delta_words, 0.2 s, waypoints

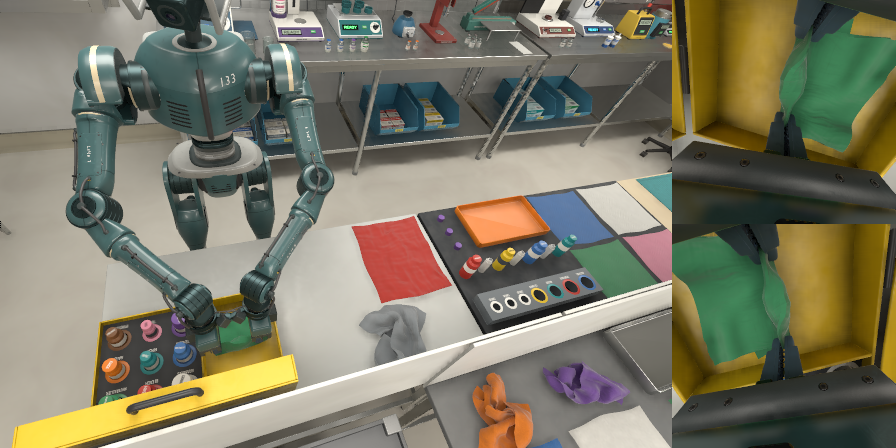R -192 924 311, 12 99 -12, 33 -16 -93, 4. L -90 923 343, -1 98 -18, -31 17 94, 3. Base. Camera 961, 10 77 63, 99 -13 0

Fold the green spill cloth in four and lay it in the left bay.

R right 6 down 6 near 20 tipnear 3 tipright 1 close 1 L right 6 down 8 near 20 tipnear 3 tipright 1 close 2 B500500500
